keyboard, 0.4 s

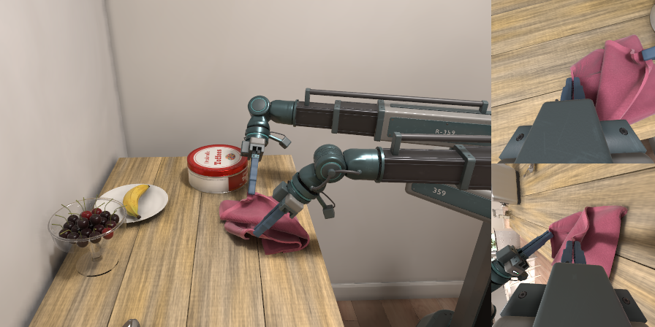R 15 561 926, -11 68 -72, -8 72 69, 3. L 31 585 788, -61 79 8, 13 0 99, 3. Camera 1499, 0 46 89, 100 0 0

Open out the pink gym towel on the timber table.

R> x3 L> d6 r28 s2 i1 j10 x3
